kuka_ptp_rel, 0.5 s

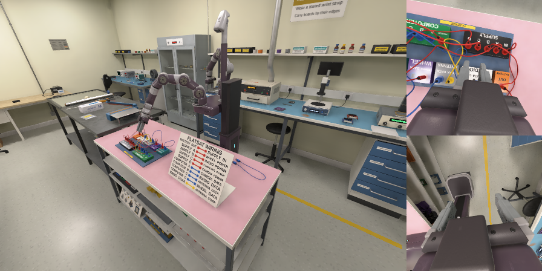R joints 19 -19 43 110 0 46 -19, 310 -272 311, 0 0 -100, 0 -100 0, 94. L joints 45 48 23 79 94 -23 -58, 382 630 138, 3 57 -82, 100 -6 0, 24. Torso joints 856. Base. Camera -902 1269 773, 58 -67 -47, -77 -64 -3

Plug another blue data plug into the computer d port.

R: PTP_REL {A1 -0.13, A2 0.07, A3 -0.01, A4 -0.07, A5 -0.03, A6 0.02, A7 0.15}
L: PTP_REL {A1 -1.59, A2 -17.04, A3 18.27, A4 7.83, A5 -19.89, A6 -1.39, A7 21.84}
